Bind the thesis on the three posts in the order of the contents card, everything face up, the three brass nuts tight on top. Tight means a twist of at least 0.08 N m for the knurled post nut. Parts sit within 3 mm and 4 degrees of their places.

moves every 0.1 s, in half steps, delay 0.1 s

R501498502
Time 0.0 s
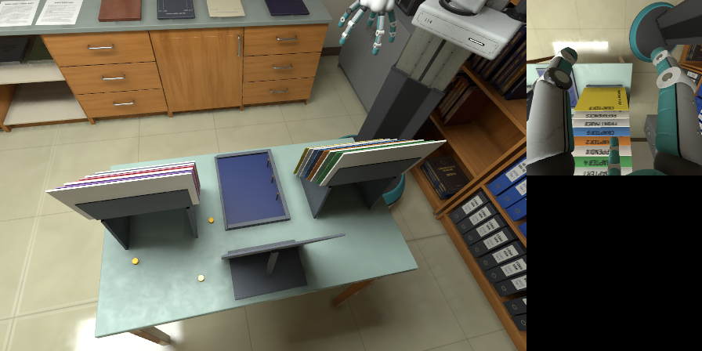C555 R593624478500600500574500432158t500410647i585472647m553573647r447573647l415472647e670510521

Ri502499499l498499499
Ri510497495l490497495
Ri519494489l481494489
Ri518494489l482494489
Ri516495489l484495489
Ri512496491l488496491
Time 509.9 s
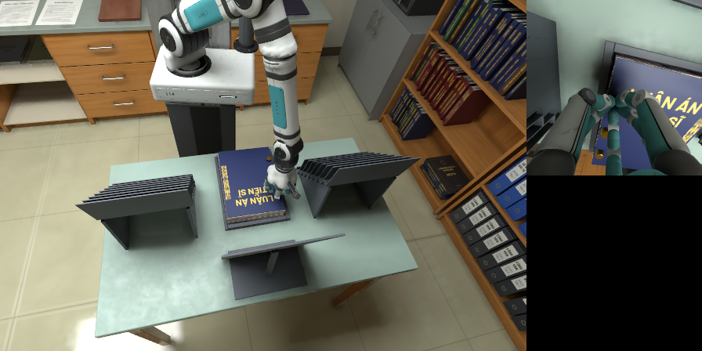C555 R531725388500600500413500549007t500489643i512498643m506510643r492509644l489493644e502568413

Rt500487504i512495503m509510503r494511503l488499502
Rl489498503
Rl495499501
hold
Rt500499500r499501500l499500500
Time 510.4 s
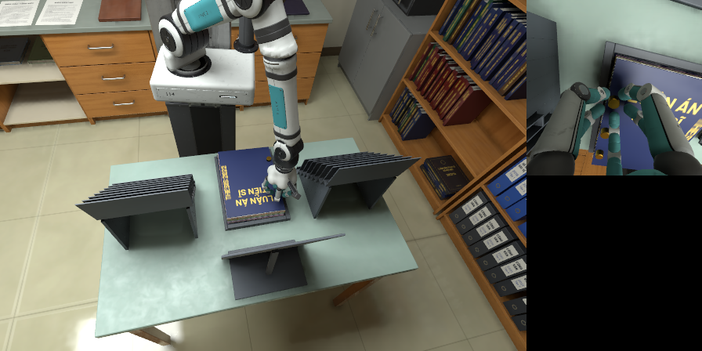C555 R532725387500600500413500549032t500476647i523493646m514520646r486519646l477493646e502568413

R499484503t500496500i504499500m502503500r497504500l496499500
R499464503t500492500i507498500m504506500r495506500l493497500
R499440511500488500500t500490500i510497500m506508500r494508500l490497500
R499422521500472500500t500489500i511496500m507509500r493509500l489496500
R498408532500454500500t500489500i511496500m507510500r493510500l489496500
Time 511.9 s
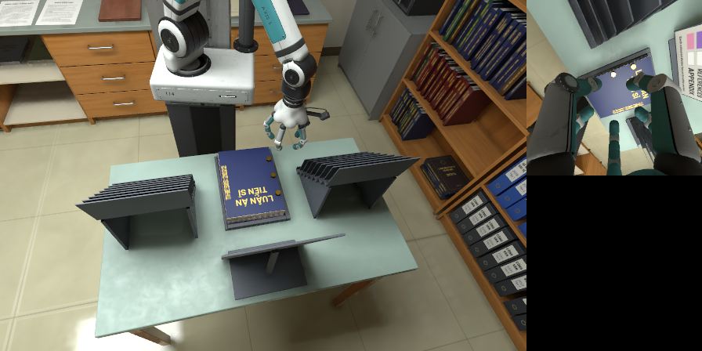C555 R532673406501600500410500455070t500457647i540487646m525535646r475535647l459487646e472538446

hold
hold
R498500501
hold
hold
hold
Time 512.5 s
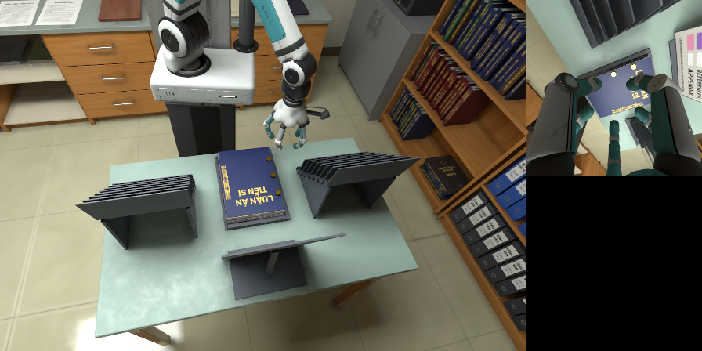C555 R532673406500600500411500455070t500457647i540487646m525535646r475535647l459487646e472538446

hold
hold
hold
hold
hold
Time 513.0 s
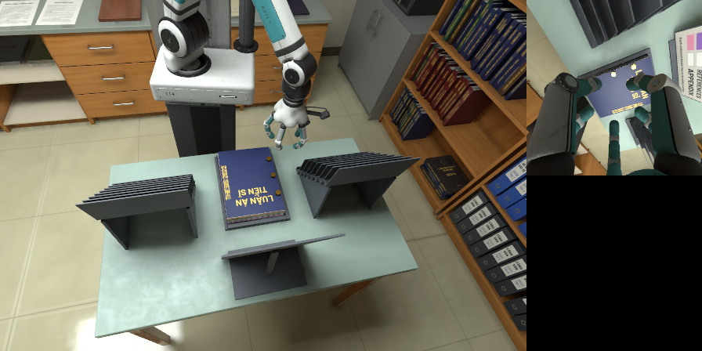C555 R532673406500600500410500455070t500457647i540487646m525535646r475535647l459487646e472538446

hold
hold
hold
hold
hold
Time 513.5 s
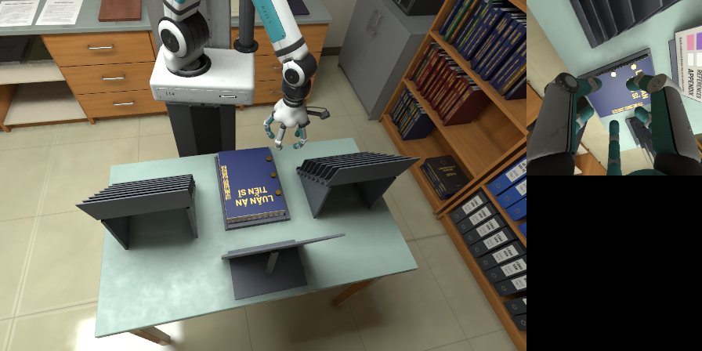C555 R532673406500600500410500455070t500457647i540487646m525535646r475535647l459487646e472538446

done
